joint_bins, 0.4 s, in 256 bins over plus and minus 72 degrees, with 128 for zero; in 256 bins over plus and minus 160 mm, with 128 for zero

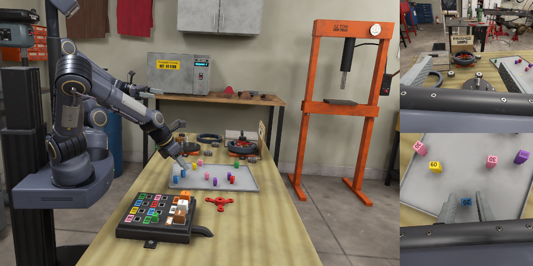R joints 47 24 58 122 105 -28 41, 482 -183 54, 55 20 -81, 35 -94 0, 31. L joints 44 -29 -1 140 90 60 49, 360 272 265, 94 -34 -7, -35 -94 -6, 110. Torso joints 410. Base. Camera 411 -1292 472, 11 96 -25, 99 -10 5

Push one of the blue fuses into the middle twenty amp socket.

124 132 121 130 115 131 138 72 128 128 128 128 128 128 128 255 128 128 128 128
